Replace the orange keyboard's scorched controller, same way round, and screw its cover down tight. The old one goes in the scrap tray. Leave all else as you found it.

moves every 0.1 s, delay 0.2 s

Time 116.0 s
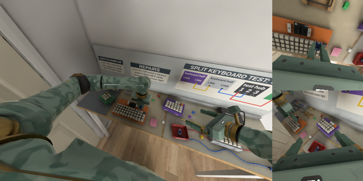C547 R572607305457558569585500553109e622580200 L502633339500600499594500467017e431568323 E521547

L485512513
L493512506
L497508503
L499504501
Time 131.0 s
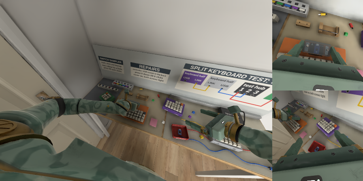C547 R572607305457558569585500553109e622580200 L492639351524571566594500466088e409585304 E521547

L500496500
L500496500
hold
hold
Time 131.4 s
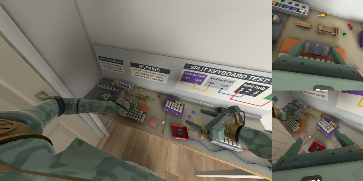C547 R572607305457558569585500553109e622580200 L492638350524571566594500466088e409585304 E521547

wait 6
L499499499500499500500
L499500499
L500501500
L500502500
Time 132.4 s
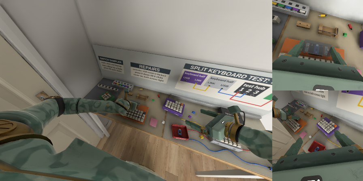C547 R572607305457558569585500553109e622580200 L492637350524571567594500466088e409585304 E521547

L500502500
L500503499
L500503499
hold
